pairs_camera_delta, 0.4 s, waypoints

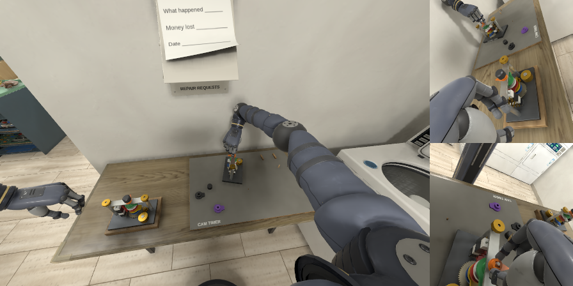R 96 57 734, -1 78 62, -43 56 -71, 5, tips 15 32 124, 16 59 125, 7 45 63, -10 43 56, -22 42 50. L -459 222 458, 6 74 67, -85 39 -36, 18, tips 15 -30 124, 24 -63 126, 6 -63 125, -10 -40 66, -21 -39 60. Base. Camera 1510, 0 -76 -65

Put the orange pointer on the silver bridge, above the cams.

R: position x=+0 y=+5 z=+5 grip=-5 thumb thumb_x=+1 thumb_y=+2 thumb_z=+0 index index_x=+1 index_y=-2 index_z=+0 middle middle_x=+0 middle_y=+0 middle_z=+1 ring ring_x=+0 ring_y=+0 ring_z=+0 little little_x=+0 little_y=+0 little_z=+0 | L: position x=+0 y=+0 z=+0 grip=+1 thumb thumb_x=+0 thumb_y=+0 thumb_z=+0 index index_x=+0 index_y=+0 index_z=+0 middle middle_x=+0 middle_y=-1 middle_z=+0 ring ring_x=+0 ring_y=+0 ring_z=+0 little little_x=+0 little_y=+0 little_z=+0 | base forward=+0 left=+0 turn_left=+0.0
